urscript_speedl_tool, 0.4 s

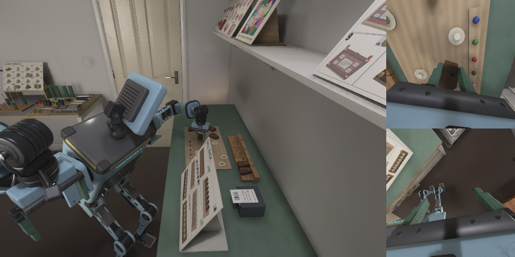R -318 408 292, 0 100 0, -47 0 -88, 110. L 47 711 1078, 0 100 1, -95 0 30, 37. Base. Camera 793, 0 51 86, 100 0 0

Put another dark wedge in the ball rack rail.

speedl(in_tool([0.000, 0.000, 0.000, 0.00, 0.00, 0.00]), a=5) # right
rq_move(0) # right
speedl(in_tool([0.044, -0.181, -0.035, 0.01, -0.01, -1.16]), a=5) # left
rq_move(192) # left
set_base([0.000, 0.000, 0.000])
